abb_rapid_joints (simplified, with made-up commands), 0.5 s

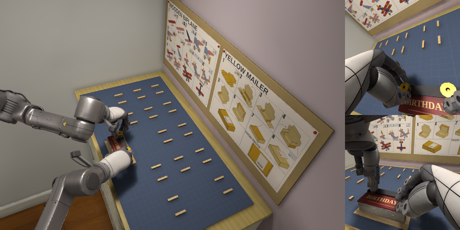R joints -8 2 -49 103 -35 -40 77, 466 84 63, 29 58 -76, 96 -15 25, 4, tips 17 40 134, 25 60 136, 7 61 135, -11 43 72. L joints 15 27 -50 117 -8 -98 78, 514 174 73, 0 0 -100, -91 -41 0, 20, tips 16 -33 134, 25 -69 135, 7 -70 135, -11 -43 71. Torso joints 898. Base. Camera 239 -478 868, 45 55 -70, 81 -58 7
T_ROB_R: MoveAbsJ [-8.2,2.1,-49.1,103.4,-34.9,-39.6,76.6], v10, fine, tool0;
T_ROB_R: g_MoveTo 3.8;
T_ROB_R: Set_thumb [16.9,40.4,134.3];
T_ROB_R: Set_index [25.2,60.2,135.8];
T_ROB_R: Set_middle [6.9,60.8,135.2];
T_ROB_R: Set_ring [-11.0,43.3,71.5];
T_ROB_L: MoveAbsJ [14.9,27.4,-49.5,117.0,-7.6,-97.6,78.4], v10, fine, tool0;
T_ROB_L: g_MoveTo 20.2;
T_ROB_L: Set_thumb [15.6,-32.9,134.2];
T_ROB_L: Set_index [25.5,-69.0,135.1];
T_ROB_L: Set_middle [7.1,-69.5,135.3];
T_ROB_L: Set_ring [-10.8,-43.4,70.7];
Set_torso [897.7];
Set_base [0.0,0.0,0.0];

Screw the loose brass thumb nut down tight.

T_ROB_R: MoveAbsJ [-8.1,2.1,-48.9,102.7,-34.8,-39.4,76.7], v10, fine, tool0;
T_ROB_R: g_MoveTo 5.8;
T_ROB_R: Set_thumb [16.8,39.1,135.2];
T_ROB_R: Set_middle [5.9,59.8,136.3];
T_ROB_R: Set_ring [-11.0,43.3,71.8];
T_ROB_L: MoveAbsJ [21.3,50.2,-56.2,121.4,20.8,-57.6,41.5], v200, fine, tool0;
T_ROB_L: g_MoveTo 4.4;
T_ROB_L: Set_thumb [15.5,-37.3,132.4];
T_ROB_L: Set_index [25.4,-67.4,134.3];
T_ROB_L: Set_middle [7.1,-66.6,134.3];
T_ROB_L: Set_ring [-10.8,-44.4,66.3];
